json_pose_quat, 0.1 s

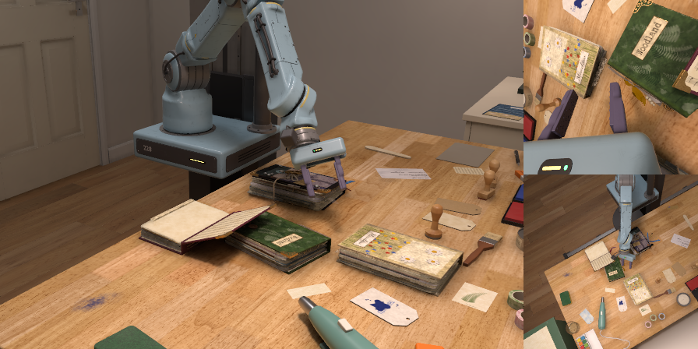R 420 602 103, 40 51 -76, 51 -81 -28, 49. Base. Camera 1320 1036 517, -80 -49 -36, -53 85 2
{"arm": {"position": [0.420, 0.602, 0.103], "rotation": [0.218, -0.913, -0.214, -0.272], "gripper": 0.049}, "base": [0.000, 0.000, 0.000]}

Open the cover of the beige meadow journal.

{"arm": {"position": [0.420, 0.624, 0.094], "rotation": [0.288, -0.894, -0.239, -0.245]}}
